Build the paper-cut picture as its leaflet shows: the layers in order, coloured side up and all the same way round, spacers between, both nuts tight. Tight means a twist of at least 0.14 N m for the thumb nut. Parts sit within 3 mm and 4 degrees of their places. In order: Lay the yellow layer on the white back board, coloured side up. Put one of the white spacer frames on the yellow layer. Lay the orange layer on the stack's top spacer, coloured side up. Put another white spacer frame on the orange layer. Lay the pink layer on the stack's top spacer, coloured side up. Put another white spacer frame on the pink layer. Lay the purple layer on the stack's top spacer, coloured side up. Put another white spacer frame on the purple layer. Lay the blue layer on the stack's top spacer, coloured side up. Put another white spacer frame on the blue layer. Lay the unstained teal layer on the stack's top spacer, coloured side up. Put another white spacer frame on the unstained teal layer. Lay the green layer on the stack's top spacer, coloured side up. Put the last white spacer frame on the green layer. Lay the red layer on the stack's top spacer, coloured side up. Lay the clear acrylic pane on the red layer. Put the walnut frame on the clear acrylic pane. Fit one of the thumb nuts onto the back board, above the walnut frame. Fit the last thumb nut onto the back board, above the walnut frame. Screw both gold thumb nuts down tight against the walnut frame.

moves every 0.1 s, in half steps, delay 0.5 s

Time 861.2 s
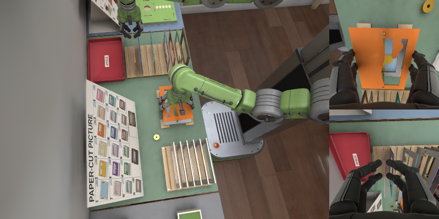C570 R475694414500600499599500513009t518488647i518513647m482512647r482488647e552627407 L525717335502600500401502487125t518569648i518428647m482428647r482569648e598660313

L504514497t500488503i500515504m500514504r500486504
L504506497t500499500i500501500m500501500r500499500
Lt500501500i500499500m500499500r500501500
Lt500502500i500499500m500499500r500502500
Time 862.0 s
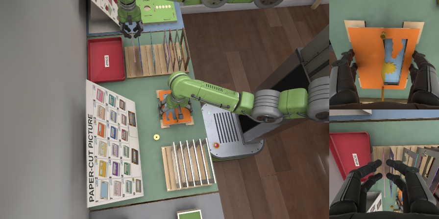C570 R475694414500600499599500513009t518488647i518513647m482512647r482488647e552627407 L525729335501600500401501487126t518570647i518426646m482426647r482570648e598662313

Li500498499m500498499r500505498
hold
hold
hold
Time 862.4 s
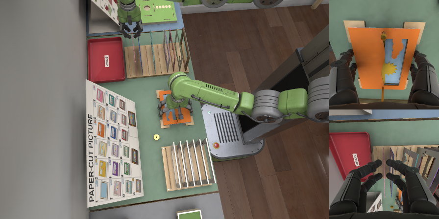C570 R475694414500600499599500513009t518488647i518513647m482512647r482488647e552627407 L525729335501600500401501487126t518574647i518423645m482423645r482574646e599662313

hold
hold
hold
hold
L502494500
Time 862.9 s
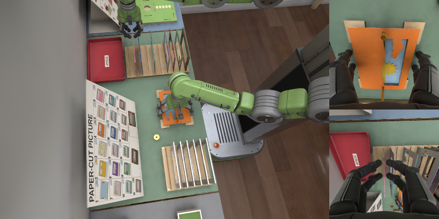C570 R475694414500600499599500513009t518488647i518513647m482512647r482488647e552627407 L525729335501600500401501487126t518579644i518421644m482421644r482579644e599662313

L502486498t500495502i500504502m500504502r500495502
L503472495500500502500t500490502i500509502m500509502r500490502
L504458489t500487502i500513502m500513502r500487502
L504440477500502502500t500492501r500489501
L503428465t500498500i500511500m500511500r500489500
L500422449500500500500t500499500i500512500m500512500r500488500
L498424437t500493500i500512500m500512500r500488500
L496428431t500491500i500512500m500512500r500488500
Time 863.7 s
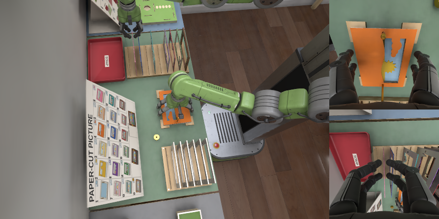C570 R475694414500600499599500513009t518488647i518513647m482512647r482488647e552627407 L525725334500600500401500487126t518571646i518427646m482428646r482572646e600662312

L494432432t500490500i500512500m500512500r500488500
L494434432t500492500i500512500m500512500r500488500
L496438427t500491500i500512500m500512500r500488500
L497456425t500491500i500512500m500512500r500488500
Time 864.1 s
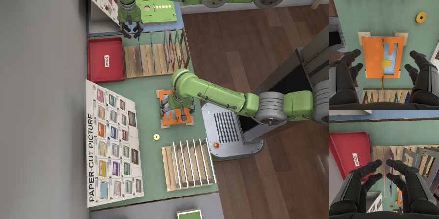C570 R475694414500600499599500513009t518488647i518513647m482512647r482488647e552627407 L525710326499600500401499488107t518565647i518442646m482443647r482557647e600660309

L497476425t500490500i500512500m500512500r500488500
L500492429t500490500i500512500m500512500r500488500
L500500431t500490500i500512500m500512500r500488500
L500504431t500488500i500512500m500512500r500488500
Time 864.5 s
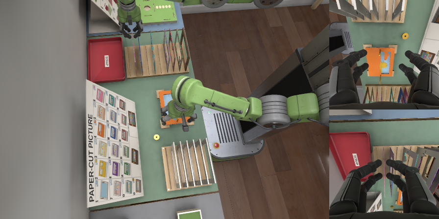C570 R475694414500600499599500513009t518488647i518513647m482512647r482488647e552627407 L524696311499600501401499488080t518553647i518457646m482457647r482543647e598655305

L500504429t500488500i500512500m500512500r500488500
L500504427t500488500i500511500m500511500r500489500
L500504427t500488500i500505500m500505500r500494500
L501504434t500488500i500505500m500504500r500496500
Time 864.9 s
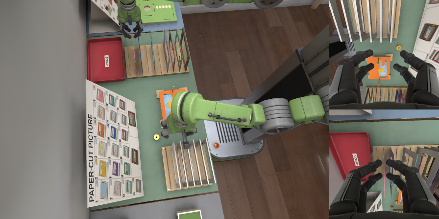C570 R475694414500600499599500513009t518488647i518513647m482512647r482488647e552627407 L523691296500600501401500488054t518540647i518471647m482471647r482528647e597653300

L501502443t500496499i500502499m500502499r500497499
L502502461t500496498i500510497m500510497r500491497
L503498475t500497500i500501500m500501500r500499500
L502498489r500502501
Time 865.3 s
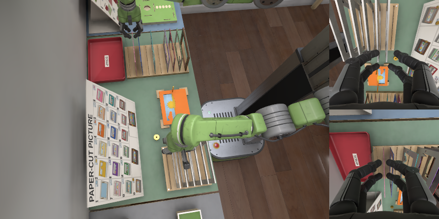C570 R475694414500600499599500513009t518488647i518513647m482512647r482488647e552627407 L523692282500600500401500488028t518527647i518483647m482483647r482516647e595652296

Lt500497501
Lt500498499i500504499m500504499r500497499
Lt500492497i500512495m500513495r500488495
Lt500499500i500499500m500499500r500501500
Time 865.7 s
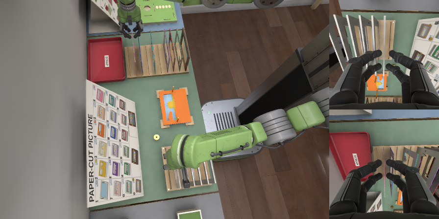C570 R475694414500600499599500513009t518488647i518513647m482512647r482488647e552627407 L522693270500600500401500488011t518517646i518490645m482490645r482509645e594651291

L504506499
L504514501500498500500
L502522502m500497501
L502526500
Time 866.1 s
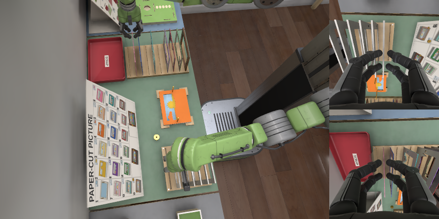C570 R475694414500600499599500513009t518488647i518513647m482512647r482488647e552627407 L522693269500600500401500488009t518514646i518489646m482488646r482511646e594651291

L502522500
L502516500
hold
hold
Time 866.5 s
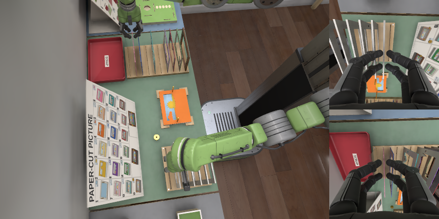C570 R475694414500600499599500513009t518488647i518513647m482512647r482488647e552627407 L523696269500600500401500487008t518512646i518489646m482488646r482512646e594653291

hold
Lt500496500i500504500m500504500r500496500
hold
Lt500496500m500505500r500495500
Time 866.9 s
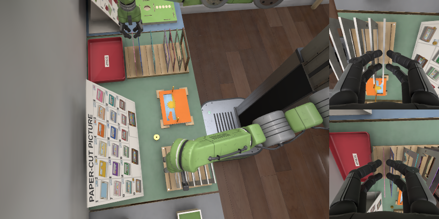C570 R475694414500600499599500513009t518488647i518513647m482512647r482488647e552627407 L522700269500600500401500487008t518513646i518488646m482488646r482512646e595654291

Lt500496500i500504500m500505500r500495500
Lt500495498i500507497m500507497r500492497
Lt500484491i500524486m500525486r500476486
Lt500473483i500538473m500538472r500462472
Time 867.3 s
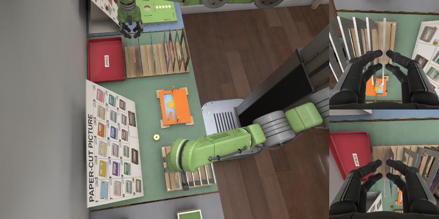C570 R475694414500600499599500513009t518488647i518513647m482512647r482488647e552627407 L522700269500600500401500487003t518510646i518490646m482490646r482510647e595654292

Lt500471480i500541468m500541467r500459467
Li500540469m500541468r500460468
Lm500540469r500460469
hold
hold
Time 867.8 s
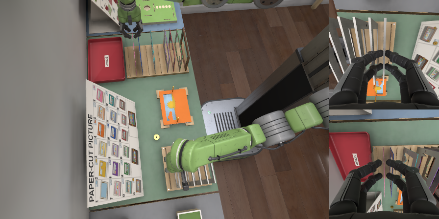C570 R475694414500600499599500513009t518488647i518513647m482512647r482488647e552627407 L522700269500600500401500487000t518507646i518493646m482493646r482507646e595654292

L502494500
L502486502
L503474504500500502500
L502464510499500504500
L498466531498500513500
L495472554496500523500
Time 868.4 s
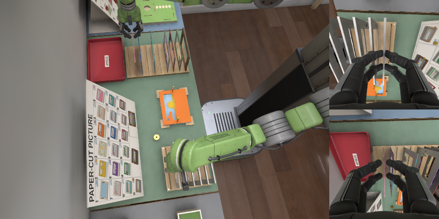C570 R475694414500600499599500513009t518488647i518513647m482512647r482488647e552627407 L522700269500600500401500487000t518506645i518493645m482493645r482506645e595654291

L492478571496500529500
L490480582496500533500
L488482592497500535500
L485482597497500535500
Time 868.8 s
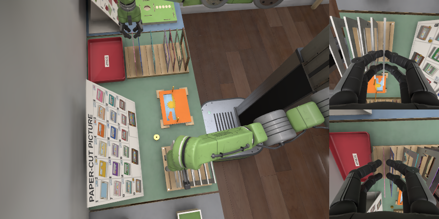C570 R475694414500600499599500513009t518488647i518513647m482512647r482488647e552627407 L522694272495600499401495487000t518506645i518493645m482493645r482506645e596654293

L484480601497500535500
L484480603497500535500
L491488596497500535500
L503500585497502535500
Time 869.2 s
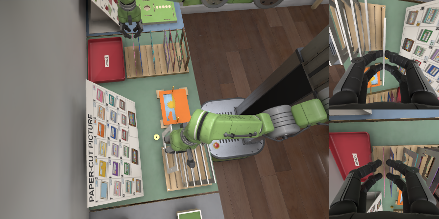C570 R475694414500600499599500513009t518488647i518513647m482512647r482488647e552627407 L519690286475597496404475487000t518506645i518493645m482493645r482506645e604659298

L522516567497502535500
L537528552497500537500
L546536544496500540500
L547540542496500540500
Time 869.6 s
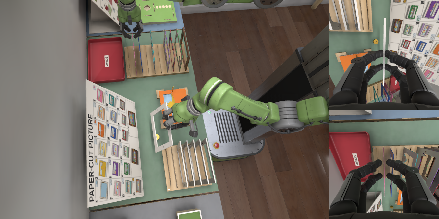C570 R475694414500600499599500513009t518488647i518513647m482512647r482488647e552627407 L514685311449585492415448489000t518506645i518493645m482493645r482506645e616665305

L547542540496500540500
L547542540496502540500
L545540540495502538500
L542540536495500536500
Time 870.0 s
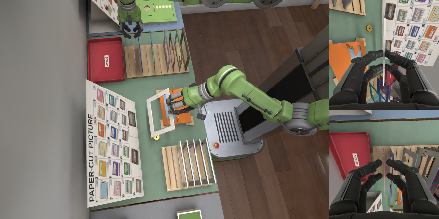C570 R475694414500600499599500513009t518488647i518513647m482512647r482488647e552627407 L520690324428568490432427491000t518506645i518493645m482493645r482506645e634668302

L541542533496500533500
L542544528496502533500
L543546522496502533500
L538542519498500531500
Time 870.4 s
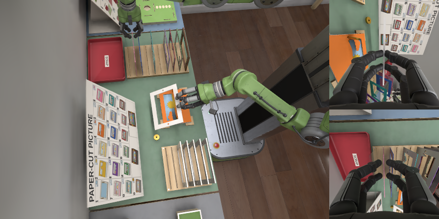C570 R475694414500600499599500513009t518488647i518513647m482512647r482488647e552627407 L528697331413548488452412494000t518506645i518493645m482493645r482506645e643668294

L527528515498500523500
L518516509499500515500
L509508502499500506500
L504502499t500473482
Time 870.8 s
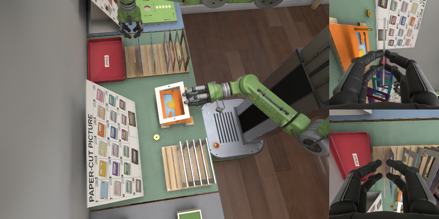C570 R475694414500600499599500513009t518488647i518513647m482512647r482488647e552627407 L537707339403522487478402498000t518506645i518493645m482493645r482506645e642669288

hold
hold
R502504500502500500500 L502502498
R502514500 L502504498
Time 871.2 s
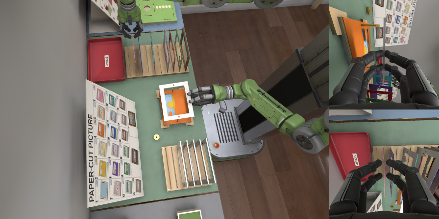C570 R475694414500600499599500513009t518488647i518513647m482512647r482488647e552627407 L541711341401510487490401498000t518506645i518493645m482493645r482506645e639670290

R502522500 L502508500500502498500
R502526500 L502514500
R502522500 L502516498501500496500
R504516499t500503500i500497500m500497500r500503500 L502518500502500491500
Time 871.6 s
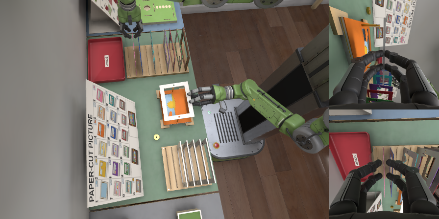C570 R475694414500600500599500513009t518488647i518513647m482512647r482488647e552627407 L541711341401510487490401498000t518506645i518493645m482493645r482506645e639670290

R504506499500502502500t500505500i500495500m500495500r500505500 L502520500502500487500
Rt500505500i500495500m500495500r500505500 L500524500501500484500
Rt500505500i500494500m500495500r500505500 L500520500503500485500
R502498500t500506497i500492496m500492496r500508496 L502514500502500489500t500479488i500532479m500532479r500468479
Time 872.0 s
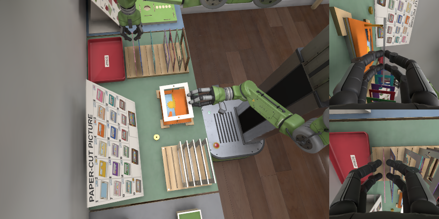C570 R475699414501600500599499513009t518488647i518513647m482512647r482488647e551628407 L541714341402512488488401499000t518506645i518493645m482493645r482506645e638670290

Rt500517490i500475485m500475485r500525485 L504508497501500494500t500493496i500512494m500512494r500488494
Rt500527481i500462471m500462471r500537472 Lt500501500i500500501m500499500r500500501
Rt500530479i500459468m500459468r500540468 L502500500t500501500i500499500r500501500
Rt500529480i500460469m500460469r500539470 Lt500501500i500498500m500499500r500501500
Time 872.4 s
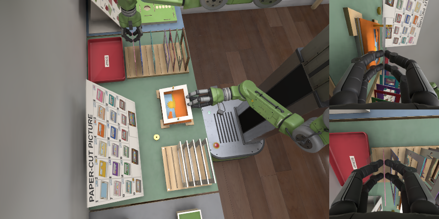C570 R475701414500600500599500512000t518492647i518508647m482508647r482492647e552629407 L541719341403522488478402497000t518506645i518493645m482493645r482506645e639670291

Lr500501499
hold
Lt500500499m500500499
hold
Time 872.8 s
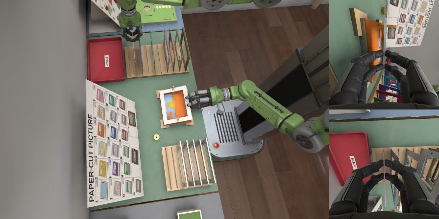C570 R475701414500600500599500513000t518495645i518506645m482506645r482495645e551629407 L541720341404525488475403497001t518509646i518491646m482491646r482508647e639670291

hold
hold
R504492499 L504498499
R504486499 L506500499
R504478497 L508500498
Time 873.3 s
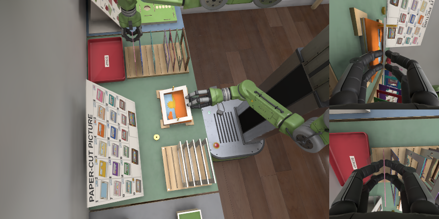C570 R475701414500600500599500513000t518495645i518506645m482506645r482495645e551629407 L541720341404525488475403497003t518509645i518490646m482490645r482509646e639670291

R502468491 L510500500
R505458476500500498500 L512500500
R508452460 L514500499t500503500i500497500m500497500r500503500
R511448443 L520496500t500510501i500490500m500490501r500510501
R512444428 L523492502t500516502i500485501m500484501r500516501
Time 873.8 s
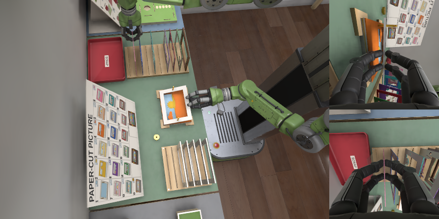C570 R475698414500600500599500513000t518495645i518506645m482506645r482495645e552629407 L541720341404525488475403497003t518509645i518490646m482490645r482509646e639670290

R513450424 L518492498500500502500t500519502i500481501m500481501r500519501
R511456422 L511492494t500519500i500481500m500481500r500520500
R512466416 L513486485499500506500t500519500i500480500m500481500r500520500
R514476409 L516480478498500509500t500518500i500481500m500481500r500519500
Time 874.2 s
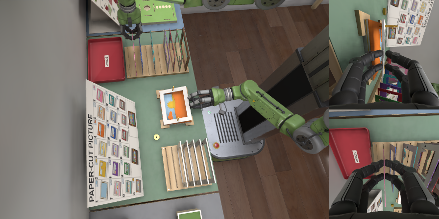C570 R476689407500600500599500513000t518495645i518506645m482506645r482495645e553627403 L544720341404525488475403497010t518513645i518487646m482487646r482512646e639670289

R520484408 L518476478498500511500t500518500i500481500m500481500r500519500
R526488415 L516474478500498510500t500518500i500481500m500481500r500519500
R544490436 L511470484500498512500t500517500i500481500m500481500r500519500
R562494461 L506468489498500513500t500517500i500482500m500482500r500518500
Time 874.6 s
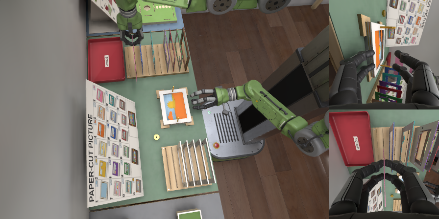C570 R478680392500600500599500513000t518495645i518506645m482506645r482495645e554625398 L547719341404524488476403497050t518534647i518468647m482467647r482532647e639669287

R576498485 L503464493496500513500t500516498i500482498m500482498r500518498
R583498498 L501464494498500513500t500516495i500483494m500483494r500517494
R588500503 L498466498498500511500t500511496m500488495r500512495
R593500504500498498500 L493470505498500509500t500509496i500493496r500507496
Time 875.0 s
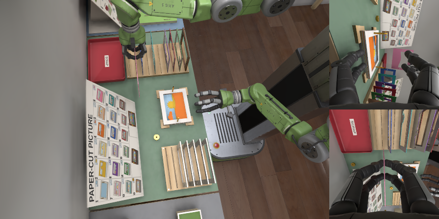C570 R484677372500600501599500512000t518495645i518506645m482506645r482495645e558626388 L550713335402516487484401497103t518560647i518441647m482441647r482559647e641668281

R595500503 L487476517500498508500
R592500502 L483480528t500500499
R584502503 L480480535499500504500
R572502504e562498514 L481482536e493504518
